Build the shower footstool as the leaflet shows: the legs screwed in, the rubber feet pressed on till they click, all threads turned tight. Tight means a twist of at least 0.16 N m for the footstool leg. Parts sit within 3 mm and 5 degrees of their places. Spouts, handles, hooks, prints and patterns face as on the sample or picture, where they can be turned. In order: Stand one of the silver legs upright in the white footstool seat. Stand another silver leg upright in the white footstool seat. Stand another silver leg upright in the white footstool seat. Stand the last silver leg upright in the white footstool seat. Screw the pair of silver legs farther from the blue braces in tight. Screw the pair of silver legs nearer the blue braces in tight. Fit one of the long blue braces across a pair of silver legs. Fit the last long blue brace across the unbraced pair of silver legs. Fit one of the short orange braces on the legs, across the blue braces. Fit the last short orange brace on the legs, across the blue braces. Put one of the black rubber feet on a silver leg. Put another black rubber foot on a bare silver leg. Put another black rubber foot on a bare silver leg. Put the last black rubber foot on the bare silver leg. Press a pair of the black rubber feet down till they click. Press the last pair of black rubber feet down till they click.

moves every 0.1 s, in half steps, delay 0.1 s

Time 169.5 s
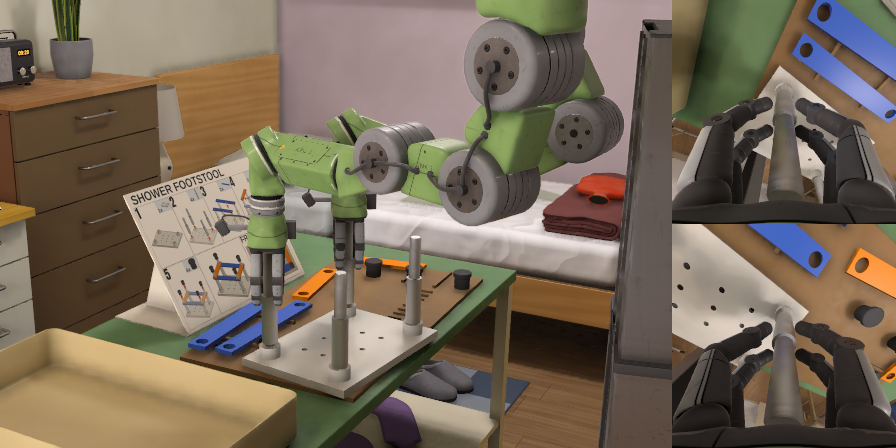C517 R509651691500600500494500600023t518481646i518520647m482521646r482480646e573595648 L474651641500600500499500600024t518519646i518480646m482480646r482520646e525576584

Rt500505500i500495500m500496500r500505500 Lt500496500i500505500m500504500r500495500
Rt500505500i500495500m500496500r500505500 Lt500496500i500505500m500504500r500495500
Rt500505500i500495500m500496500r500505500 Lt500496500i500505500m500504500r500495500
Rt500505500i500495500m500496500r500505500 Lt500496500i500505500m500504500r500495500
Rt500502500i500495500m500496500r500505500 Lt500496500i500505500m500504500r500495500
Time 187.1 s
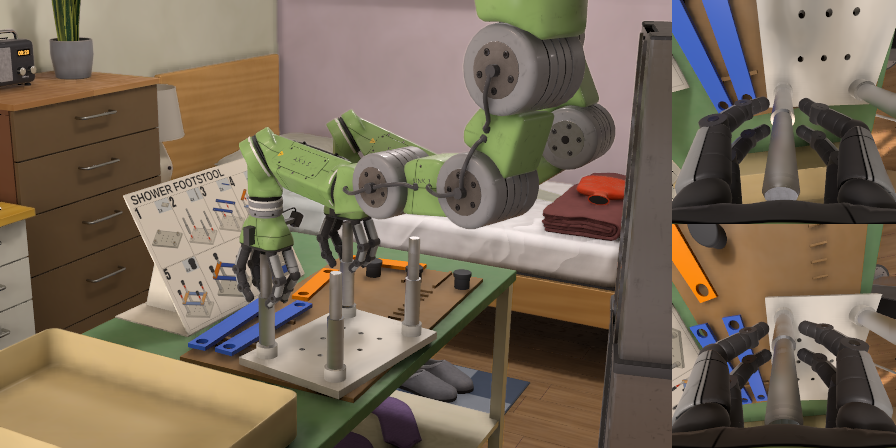C517 R509652691500600501586500449032t518476647i518524647m482524647r482476646e573601648 L473651642500600500582500443032t518524646i518476646m482476646r482524646e525585584

R502498499500392500500 L503498497502392501500
R503498497500392500500 L501498498500392500500
R503498497500392500500e500494500 L501498498500392500500e497498503
R501498498500392500500 L502498499502392501500
R501498498502392501500e498498501 L503498497502392501500e500498500
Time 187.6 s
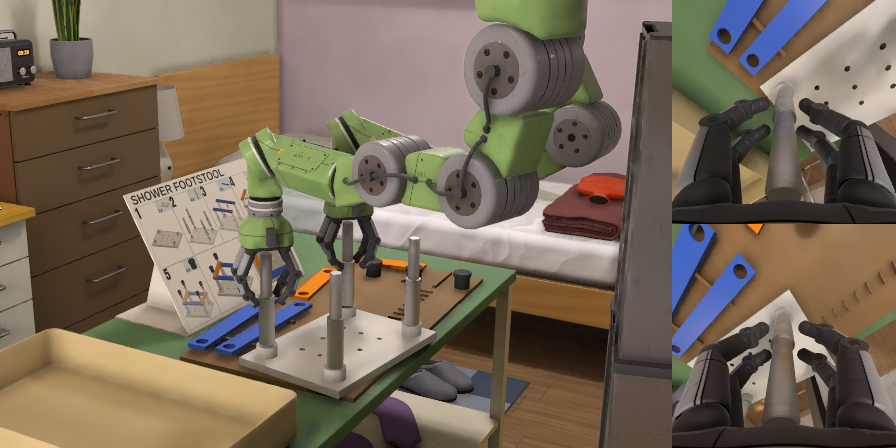C517 R509652691500600500590500544032t518476647i518524647m482524647r482476646e573598648 L473651642500600500592500538032t518524646i518476646m482476646r482524646e524581584

R501498498501392502500 L501496498500392500500e498502501
R503498497500394500500 L501498496500394500500
R503498497500398500500 L502498499500396500500
R502498499500416500500e500494500 L503500497500414500500e497470503
R501498498500454500500 L501498498502454501500
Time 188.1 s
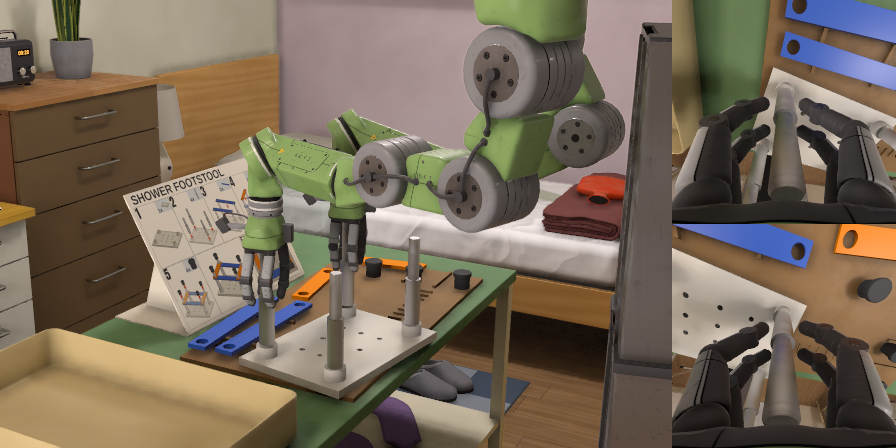C517 R509652691500600501513499599032t518476647i518524647m482524647r482476646e573595648 L473651642500600500519500598032t518524646i518476646m482476646r482524646e525580584

R501498498
hold
L503498497
hold
Rt500505500i500496500m500495500r500504500 Lt500496500i500504500m500504500r500496500
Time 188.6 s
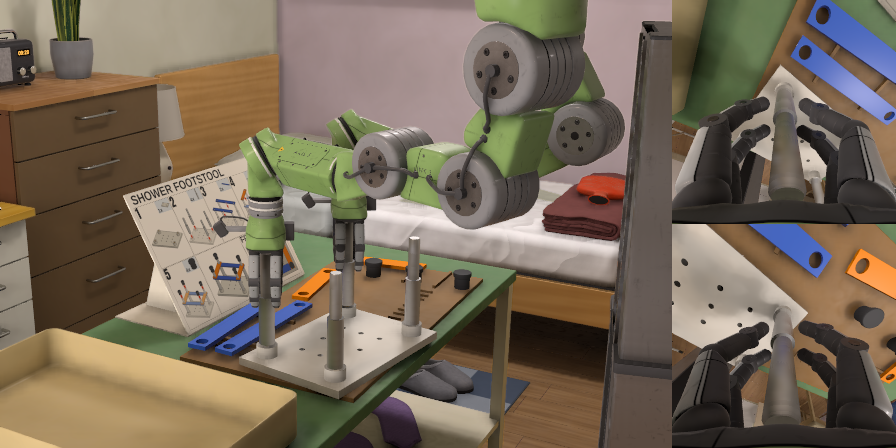C517 R509652691500600500493500600032t518476647i518524647m482524647r482476646e573595648 L473651642500600501499499600032t518524646i518476646m482476646r482524646e524578584

R501500496i500495500 L498498499498500499500r500495500
Rt500505500i500495500m500495500r500504500 Lt500496500i500504500m500504500
R501500496t500505500i500495500m500495500r500504500 Lt500496500i500504500m500504500r500495500
Rt500505500i500495500m500495500r500504500 L501498498t500496500i500504500m500504500r500495500
Rt500505500i500495500m500495500r500504500 Lt500496500i500504500m500504500r500495500
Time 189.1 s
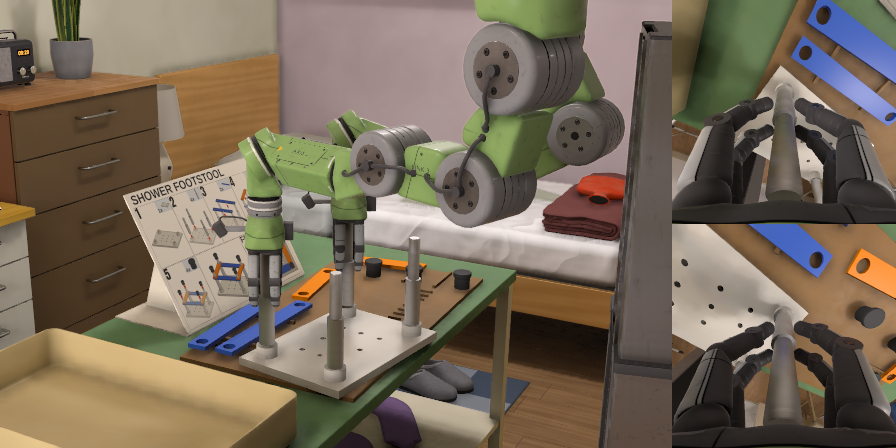C517 R509652691500600500493500600019t518483647i518518647m482518647r482481646e573595648 L472651642500600500499500600021t518518646i518481646m482481646r482518646e524577585

Rt500505500i500495500m500495500r500505500 Lt500496500i500504500m500504500r500495500
Rt500505500i500495500m500495500r500504500 Lt500496500i500504500m500504500r500495500
Rt500505500i500495500m500495500r500505500 Lt500496500i500504500m500504500r500495500
Rt500500499i500495500m500495500r500505500 Lt500496500i500504500m500504500r500499500
Rt500499499i500500499m500495500r500505500 Lt500496500i500504500m500504500
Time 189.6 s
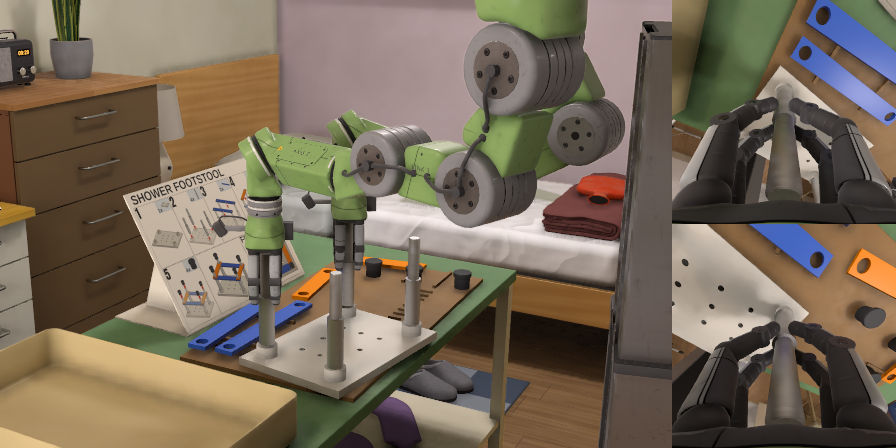C517 R509652691500600500493500600007t518489647i518512647m482511647r482487646e573595648 L472651642500600500499500600009t518512646i518487646m482486646r482512647e524577585

Rm500494500r500505500 Lt500496500i500504500m500505500
R503498497500506500500r500505500 L501498496500506500500t500496500i500504500m500499500
R503498497500520500500i500501500r500505500e498498501 L501500496500520500500t500495500i500505500m500499500e498512501
R501500496500544500500t500503499i500496499m500495497r500503498 L501502496500544500500i500505500
R501500498500578500500t500507498i500490497m500490495r500508496 L503502497500578500500t500499499i500501499m500502499r500498499
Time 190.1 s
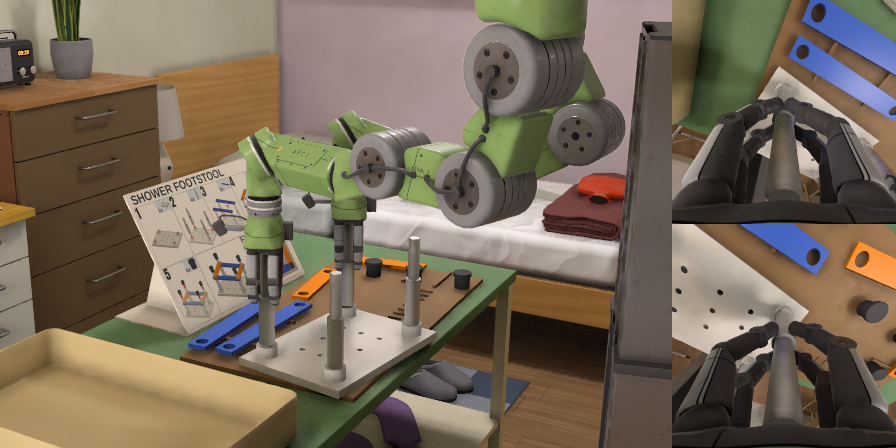C517 R509652691500600500504500600010t518487646i518513646m482507648r482493647e574595648 L472651642500600500510500600000t518507647i518492647m482487647r482513647e524578585

R501498498500602500500t500508497i500489496m500488494r500509495 L501500496501602498500t500497498i500506497m500508497r500492497
R501498498500612500500i500490496m500487494r500511495 L503500497501612498500t500493496i500511494m500513495r500486494
R501498498500614500500t500508496i500490495m500486493r500512494 L503498497500614500500t500491495i500514493m500515493r500483493
R501496498500614500500i500488495m500485493r500513494 L503498497500614500500m500513494
R502496499500614500500i500489495 L501498498500614500500
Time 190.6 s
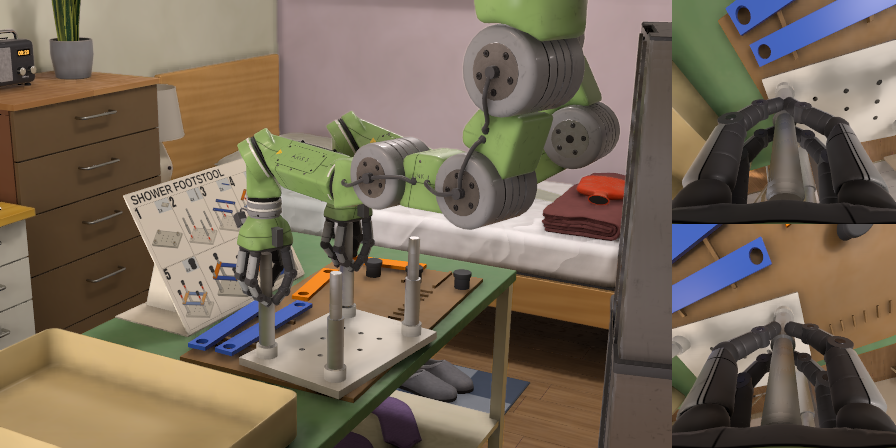C517 R509653691500600500583500555002t519490645i518508645m482506646r482494646e573599648 L472652642500600500587500550000t519505645i518493646m482492645r482509646e524582585

R501496498500614500500t499508497 L501498498500614500500
R501496498500614500500 L501496496500614500500r500488494
R502496499501614498500 L501496496500614500500
R502496499501612498500 L501496496500612500500
R502496499502612499500 L501498496500612500500
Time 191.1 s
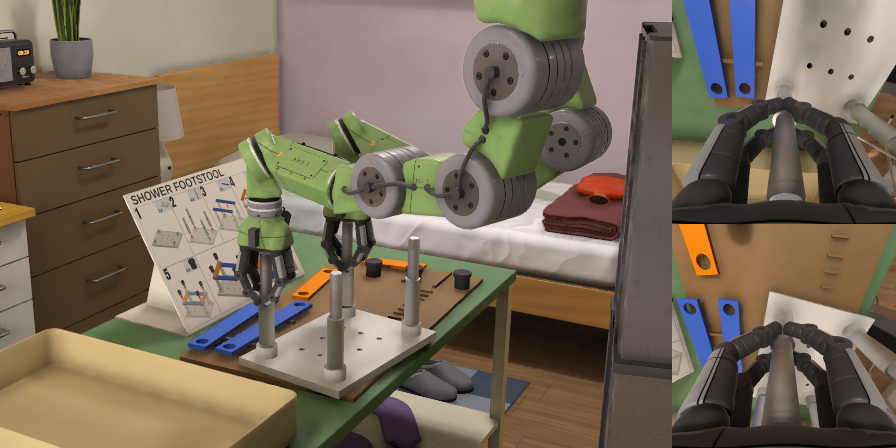C517 R509653691500600499589500455000t519491645i518507645m482505646r482494646e573604649 L472652642500600500587500450000t519505645i518493646m482493645r482509645e524585585

R502496499500614500500 L501496496500614500500
R502496499500614500500 L499496496500614500500r500488495
R502496499501614498500 L499496496500614500500
R502496499501614498500i500489495m500484492r500514493 L499496496500614500500
R502496499500612500500 L499496496500612500500
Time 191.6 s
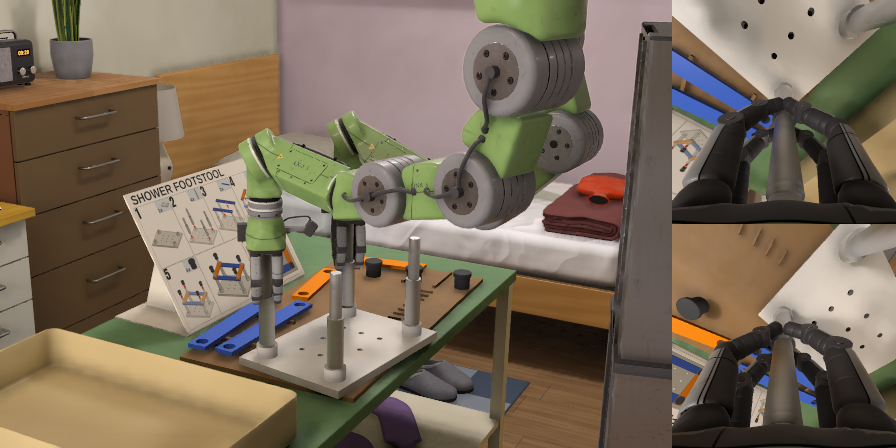C517 R509653691500600500517500401000t519491645i518508645m482505647r482494646e572608649 L473652642500600500510500401000t519505645i518493646m482493645r482508645e524588585

R502496499500612500500 L500496494500612500500
R502496499501614498500 L499496496500612500500
R502496499501614498500 L499496496500614500500
R502498499500614500500 L499496496500614500500t499492497
R502496499500614500500 L499496496500614500500
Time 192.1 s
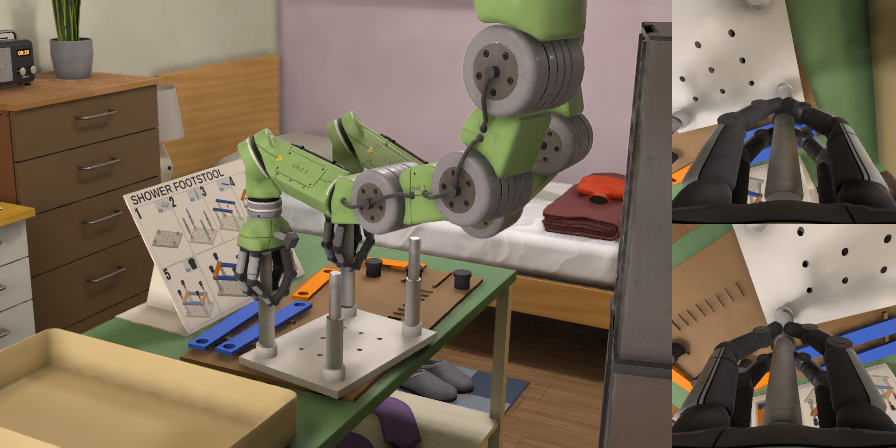C517 R509652691500600500423500436000t519491645i518508645m482505647r482494646e571612650 L473652642501600500419500441000t519505645i518493646m482493645r482508645e524591585

R502496499498612499500 L499496496500612500500
R502496499500612500500e497498503 L499496496500612500500m500511495e498520501
R503496497500614500500 L499496496502614501500
R503496497500614500500 L501496496502614501500
R503496497500612500500e497498503 L501496496500614500500
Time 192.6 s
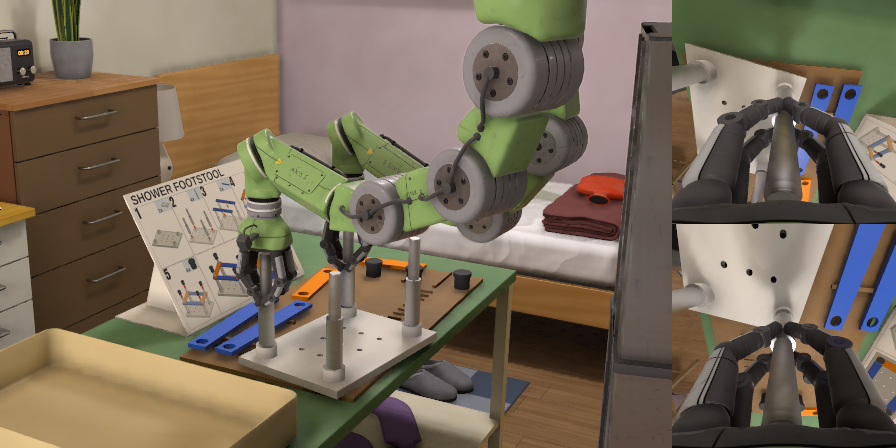C517 R509653691500600500410500544000t519491645i518508645m482505647r482494646e570614650 L472652642501600500413501549000t519504646i518493646m482493645r482508645e524595585

R501496498500612500500e500490500 L501496496500614500500t499492496i500514494e497510503
R501496496500602500500 L501498496500602500500
R503498497500574500500 L501498498502574501500
R503498497500544500500 L501498498502544501500m500511495r500488494
R501498496500520500500t500505498i500493497m500489495r500510496 L501498496500518500500
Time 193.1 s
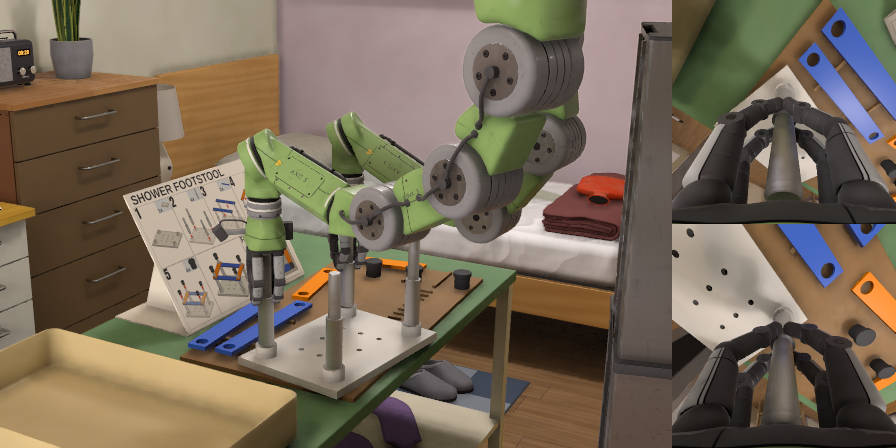C517 R509653691500600500474500596000t519491645i518507645m482505646r482494646e570614650 L472652642500600500480500598000t519504646i518493646m482493645r482508645e524598585

R501498496 L503498497500504500500
hold
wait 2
R501502496i500493497r500510496 L501502496
R501504496t499501499i500497499m500494497r500505497 L501504496t499496497i500509495m500506497r500493496
Rt499493500i500507500m500506499r500494499 Lt499508500i500496499m500495500r500504500
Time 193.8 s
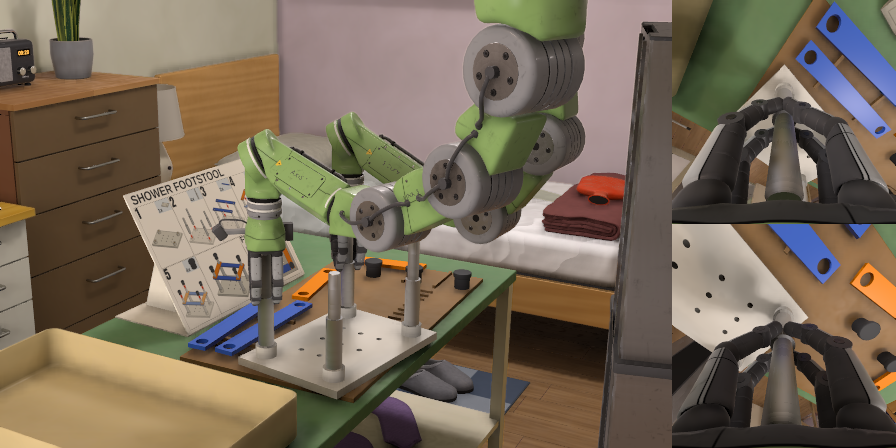C517 R509653691500600500479500598000t519491646i518508645m482505647r482494646e570615650 L472652642500600500485500599000t519504646i518493646m482493645r482508645e524598585

R501504496500498500500t499487501i500514502m500516500r500485501 L501504496500498500500t499517501i500486501m500485502r500513501
R501498498500484500500t499486501i500516501m500518500r500483501 L501498498500484500500t499519501i500483501m500483502r500515501
R501492498500464500500t500490501i500513502m500517501r500482502 L502492499500466500500t499517501i500483502m500484502r500516502
R502492499500434500500t500496500i500506500m500508500r500492500 L502492499500434500500t500506501i500492501m500493501r500508501
R505496497500408500500m500502500r500498500 L503496497500406500500t500501500i500498500m500498500r500502500
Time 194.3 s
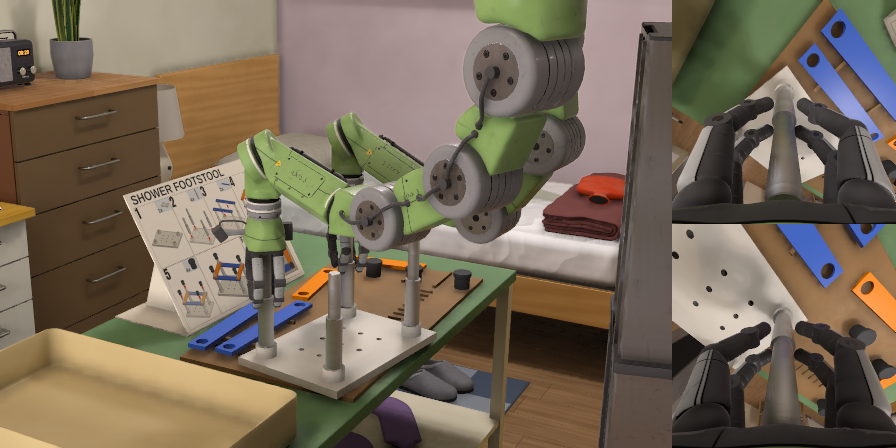C517 R509653691500600500466500594029t518477646i518522646m482522646r482478647e570614650 L472652642500600500472500596029t518524646i518478646m482478646r482522646e524597585

R503496497499396502500 L503496497500394500500t500498500r500499500
R501496498499392502500i500499500 L501498496500392500500m500501500
R502498499502392501500 L501500496500392500500
R502498499502392501500 L501500498500392500500
R501498498500392500500 L501498498499392502500
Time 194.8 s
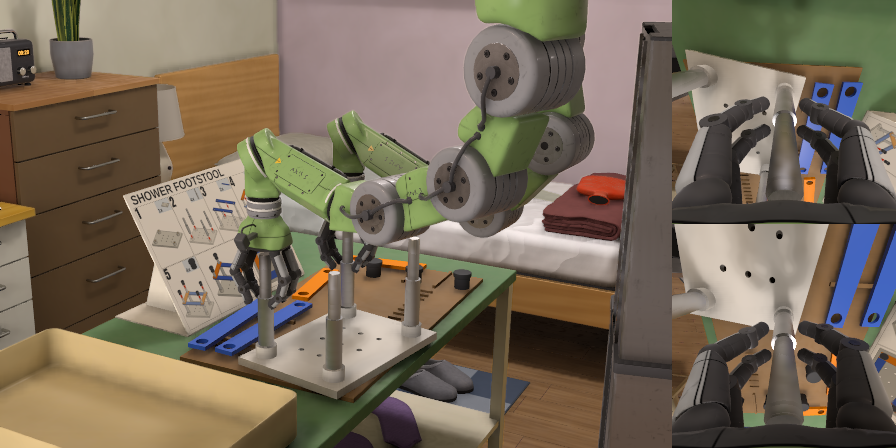C517 R509652691500600500405500530031t518476646i518524646m482524646r482476646e571612650 L472652642501600499406501535032t518524646i518476647m482476647r482524647e524595585

R501498498500392500500 L502496499499392502500e500496500
R501498498500392500500 L503498497500392500500
R503500497502392501500 L501498498502392501500
R503498497501392502500 L501500496500392500500
R503498497500392500500 L503498497500392500500
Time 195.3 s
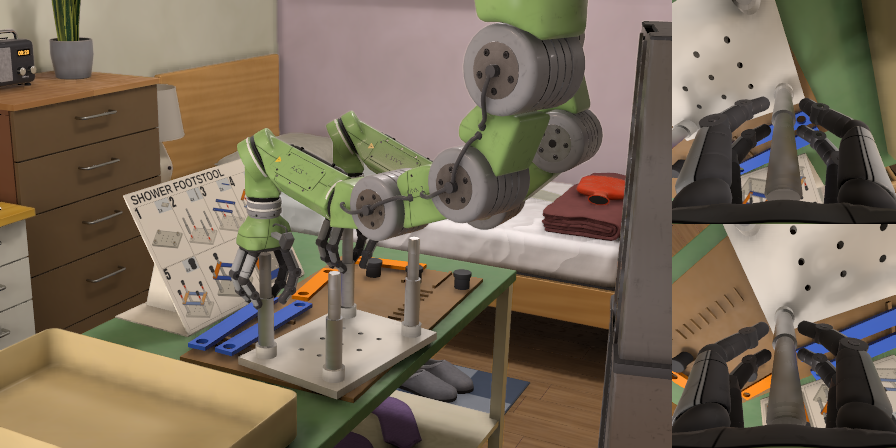C517 R509652691500600500423500436031t518476646i518523646m482524646r482476646e572608649 L472652642500600500420500440032t518524646i518476646m482476647r482524647e524593585

R501498498500392500500 L502498499500392500500
R501498498500392500500 L501498498500392500500
R501498498502392501500 L501498498499392502500
R503498497502392501500 L501498496499392502500e500496500
R503498497499392502500 L503498497502392501500
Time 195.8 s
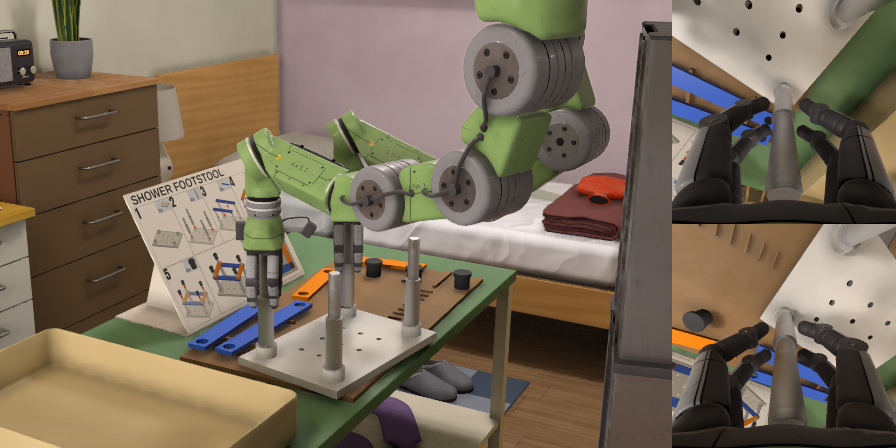C517 R509652691500600500513500401031t518476646i518523646m482524646r482476646e572604649 L472652642500600499507499400032t518524646i518476646m482476647r482524647e524590585

R502498499499392502500 L502498499502392501500
R501498498502392501500 L502498499500390500500
R501498498502392501500 L501498496500392500500
R501498498500392500500 L501498496500392500500
R503498497500392500500 L501500496500392500500
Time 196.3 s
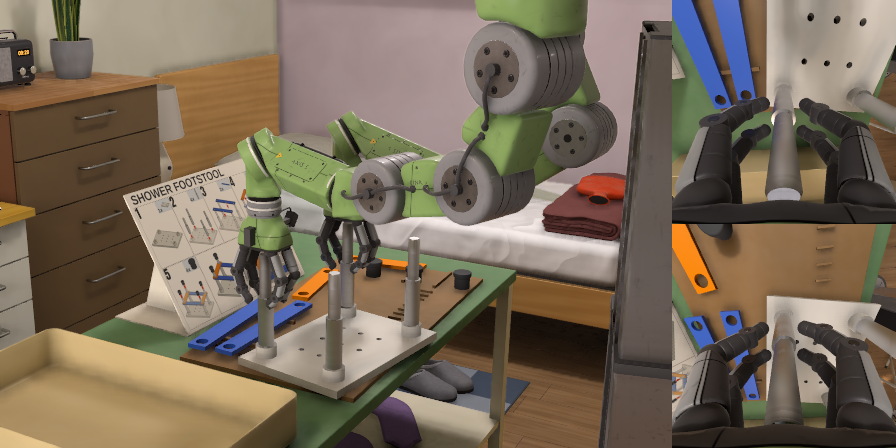C517 R509652691500600500590500457031t518476646i518523646m482524646r482476646e573600648 L472652642500600500588499452032t518524646i518476646m482476647r482524647e524587585

R503498497500392500500 L501498498499392502500
R501498498499392502500 L503498497499392502500
R501498498499392502500 L502498499499392502500e500492500
R503498497502392501500 L502498499500392500500
R503498497502392501500 L501496498502392501500
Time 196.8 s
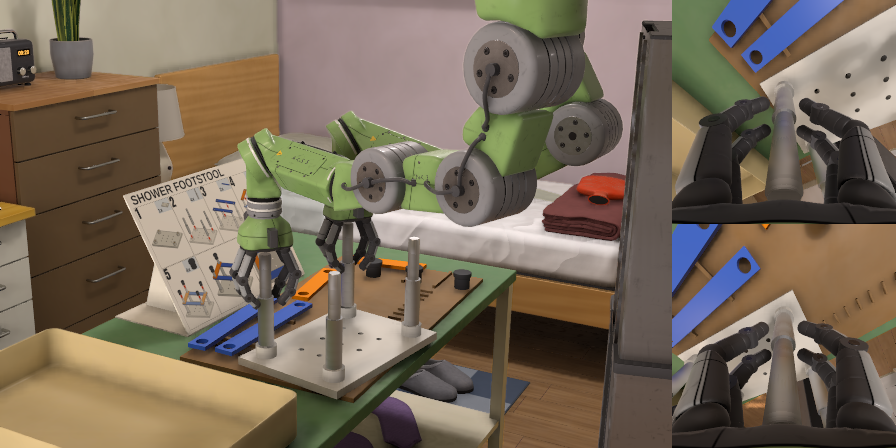C517 R509653691500600500585500553031t518476646i518523646m482524646r482476646e573596648 L472652642500600499588500548032t518524646i518476646m482476647r482524647e524583585

R502498499500392500500 L501500496500394500500
R501496498499402502500 L501498496499402502500
R501498498499412502500 L502498499499410502500
R503500497500432500500 L503500497500432500500
R502498499500464500500 L501498498500466500500
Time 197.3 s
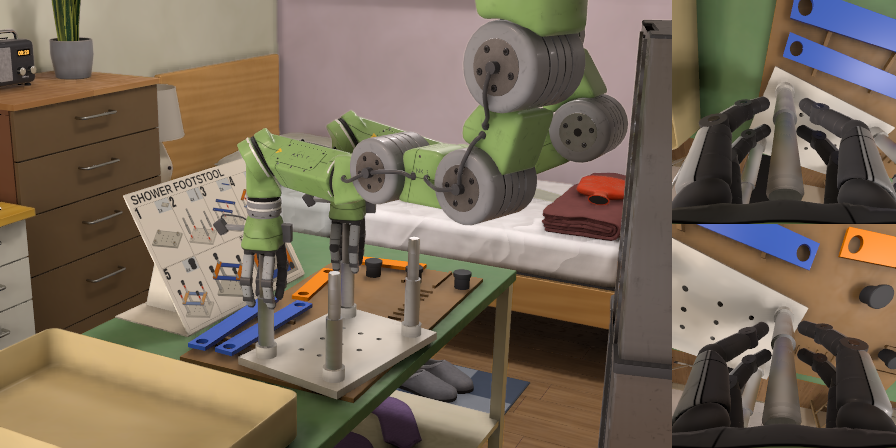C517 R509652691500600500509500600031t518476646i518523646m482524646r482476646e574592648 L472652642500600499515501599032t518524646i518476646m482476647r482524647e524579585

L501498496500490500500
hold
hold
R501498496t500504500i500496500m500496500r500505500 L500496500502500501500t500495500i500505500m500505500r500495500
L498496499
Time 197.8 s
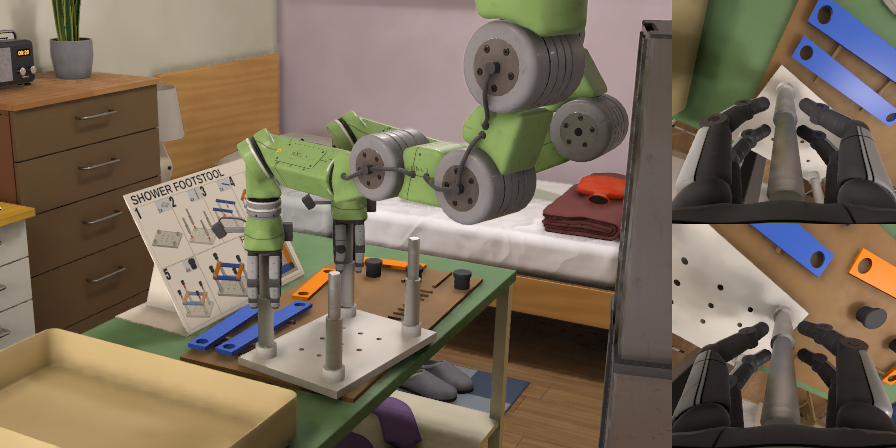C517 R509652691500600500493500600031t518476646i518523646m482524646r482476646e574591648 L472652642501600499499501600032t518524646i518476646m482476647r482524647e524578585

R501498496502500501500t500504500i500496500m500496500r500505500 Lt500495500i500505500m500505500r500495500
Rt500504500i500496500m500495500r500505500 Lt500495500i500505500m500505500r500495500
R501498496t500504500i500496500r500505500 Lt500495500i500505500m500505500r500495500
Rt500504500i500496500m500496500r500505500 Lt500495500i500505500m500505500r500495500
Rt500504500i500496500m500495500r500505500 Lt500495500i500505500m500505500r500495500
